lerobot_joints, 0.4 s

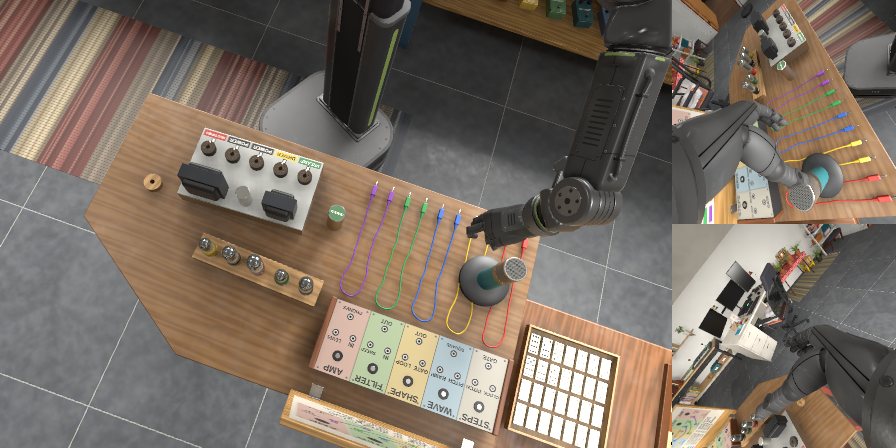R joints 41 47 -13 109 78 -65 88, 563 -187 1291, 15 96 -25, 91 -23 -35, 81, tips 13 -10 103, 18 89 104, 3 90 105, -11 90 102, -24 88 86. L joints 38 116 -81 83 144 -55 -97, 203 648 1060, -21 22 -95, -70 64 31, 71, tips 12 2 104, 20 -81 105, 6 -81 106, -8 -34 55, -18 -33 50. Torso joints 858. Base. Camera 599 570 1821, -23 -16 -96, -75 66 7
{"right_j1.pos": 40.9, "right_j2.pos": 47.4, "right_j3.pos": -13.5, "right_j4.pos": 109.3, "right_j5.pos": 77.7, "right_j6.pos": -65.4, "right_j7.pos": 88.3, "right_grip.pos": 100, "right_thumb_x.pos": 12.5, "right_thumb_y.pos": -10.4, "right_thumb_z.pos": 103.3, "right_index_x.pos": 17.8, "right_index_y.pos": 89.0, "right_index_z.pos": 104.3, "right_middle_x.pos": 3.3, "right_middle_y.pos": 89.6, "right_middle_z.pos": 105.3, "right_ring_x.pos": -10.6, "right_ring_y.pos": 89.9, "right_ring_z.pos": 102.2, "right_little_x.pos": -23.6, "right_little_y.pos": 87.9, "right_little_z.pos": 85.8, "left_j1.pos": 37.6, "left_j2.pos": 116.1, "left_j3.pos": -81.0, "left_j4.pos": 83.1, "left_j5.pos": 143.7, "left_j6.pos": -54.9, "left_j7.pos": -97.1, "left_grip.pos": 88, "left_thumb_x.pos": 12.2, "left_thumb_y.pos": 2.2, "left_thumb_z.pos": 104.3, "left_index_x.pos": 19.6, "left_index_y.pos": -81.2, "left_index_z.pos": 105.5, "left_middle_x.pos": 5.5, "left_middle_y.pos": -81.3, "left_middle_z.pos": 105.5, "left_ring_x.pos": -8.3, "left_ring_y.pos": -33.8, "left_ring_z.pos": 55.1, "left_little_x.pos": -17.6, "left_little_y.pos": -33.3, "left_little_z.pos": 49.5, "t1.pos": 858.1, "forward.pos": 0.0, "left.pos": 0.0, "turn_left.pos": 0.0}

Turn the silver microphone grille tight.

{"right_j1.pos": 40.9, "right_j2.pos": 47.4, "right_j3.pos": -13.5, "right_j4.pos": 109.3, "right_j5.pos": 77.7, "right_j6.pos": -65.3, "right_j7.pos": 88.3, "right_grip.pos": 100, "right_thumb_x.pos": 12.5, "right_thumb_y.pos": -10.3, "right_thumb_z.pos": 103.3, "right_index_x.pos": 17.8, "right_index_y.pos": 89.0, "right_index_z.pos": 104.3, "right_middle_x.pos": 3.3, "right_middle_y.pos": 89.6, "right_middle_z.pos": 105.3, "right_ring_x.pos": -10.6, "right_ring_y.pos": 89.9, "right_ring_z.pos": 102.2, "right_little_x.pos": -23.6, "right_little_y.pos": 87.8, "right_little_z.pos": 85.8, "left_j1.pos": 38.5, "left_j2.pos": 118.7, "left_j3.pos": -82.2, "left_j4.pos": 87.9, "left_j5.pos": 146.2, "left_j6.pos": -52.5, "left_j7.pos": -92.7, "left_grip.pos": 88, "left_thumb_x.pos": 12.1, "left_thumb_y.pos": 3.0, "left_thumb_z.pos": 104.5, "left_index_x.pos": 19.5, "left_index_y.pos": -81.6, "left_index_z.pos": 105.2, "left_middle_x.pos": 5.6, "left_middle_y.pos": -81.5, "left_middle_z.pos": 105.5, "left_ring_x.pos": -8.4, "left_ring_y.pos": -34.2, "left_ring_z.pos": 54.5, "left_little_x.pos": -17.4, "left_little_y.pos": -33.5, "left_little_z.pos": 49.3, "t1.pos": 858.1, "forward.pos": -0.1, "left.pos": 0.0, "turn_left.pos": 0.0}
